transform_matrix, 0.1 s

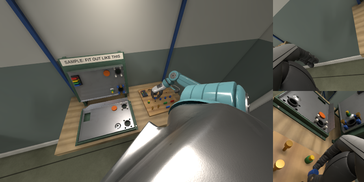R 269 -515 75, 0 -1 -100, 77 63 0, 3, tips 15 34 124, 16 59 125, 6 44 72. L 362 302 255, 0 0 -100, -100 0 0, 96, tips 15 12 123, 21 -106 124, 4 -106 125. Base. Head -50 46. Camera 84 -62 633, 45 -53 -72, -76 -65 0
right matrix: -0.635 0.773 -0.001 0.269 0.773 0.635 -0.005 -0.515 -0.004 -0.004 -1.000 0.075; gripper: 0.003; thumb: 0.015 0.034 0.124; index: 0.016 0.059 0.125; middle: 0.006 0.044 0.072
left matrix: -0.001 -1.000 -0.002 0.362 -1.000 0.001 -0.001 0.302 0.001 0.002 -1.000 0.255; gripper: 0.096; thumb: 0.015 0.012 0.123; index: 0.021 -0.106 0.124; middle: 0.004 -0.106 0.125
base: 0.000 0.000 0.000
head: -0.869 0.804

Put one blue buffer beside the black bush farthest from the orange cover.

right matrix: -0.648 0.761 0.006 0.278 0.761 0.648 0.000 -0.472 -0.004 0.005 -1.000 0.082; gripper: 0.000; thumb: 0.016 0.047 0.120; index: 0.018 0.045 0.121; middle: 0.006 0.044 0.069
left matrix: -0.001 -1.000 -0.003 0.362 -1.000 0.001 -0.001 0.302 0.001 0.003 -1.000 0.255
